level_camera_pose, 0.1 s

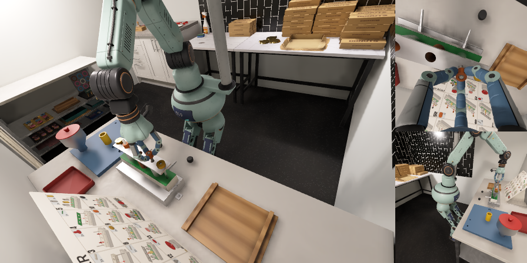R -233 412 402, 0 100 1, 70 0 -72, 15, tips 0 -15 147, 14 8 146, -14 8 147. Base. Camera 1397, -11 65 75, 99 17 0
R442603350500600501570500428015t500500500i500500500m500500500 B500500500

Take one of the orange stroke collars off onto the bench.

R442597350500600501570500428001t500511495i487493493m515491491
